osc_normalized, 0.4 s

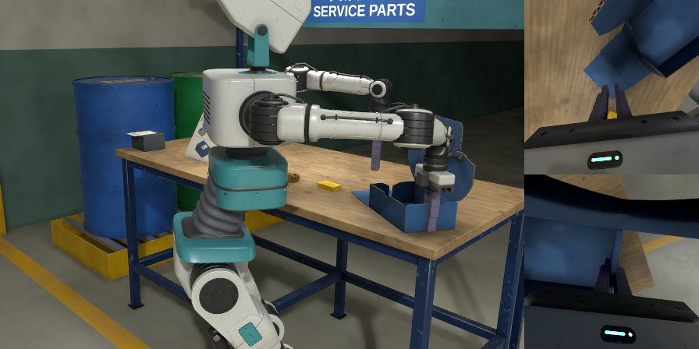R 537 -115 15, 0 0 -100, 2 -100 0, 9. L 521 229 102, -1 0 -100, -51 -86 0, 15. Base. Camera -214 -1389 542, 20 94 -26, 98 -21 1

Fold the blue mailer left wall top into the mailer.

[0.000, 0.000, -0.006, 0.000, 0.000, 0.000, 0.89, 0.000, 0.217, -0.140, 0.010, -0.009, 0.430, 0.84, 0.000, 0.000, 0.000]
